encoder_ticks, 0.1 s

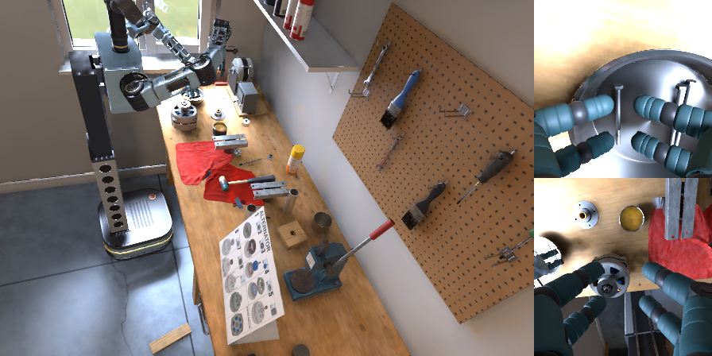R joints 113 10 -92 71 111 -99 164, 490 -3 387, 0 0 -100, -21 -98 0, 34, tips 19 -25 131, 19 25 131, -19 24 131, -19 -25 131. L joints 89 54 -125 95 -89 50 135, 455 279 25, 1 -11 -99, -11 99 -11, 14, tips 19 15 109, 19 -15 109, -19 -15 109, -19 15 109. Torso joints 857. Base. Camera -85 -1414 1281, 41 55 -72, 89 -42 19
3331,2165,1003,2858,3307,921,3916,34,19,-25,131,19,25,131,-19,24,131,-19,-25,131,3059,2665,626,3125,1039,2616,3586,14,19,15,109,19,-15,109,-19,-15,109,-19,15,109,857,0,0,2048

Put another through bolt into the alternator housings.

3331,2164,1003,2857,3307,921,3916,35,19,-26,132,19,26,131,-19,24,131,-19,-25,131,3053,2659,626,3116,1041,2612,3581,14,19,15,109,19,-15,109,-19,-15,109,-19,15,109,857,0,0,2048
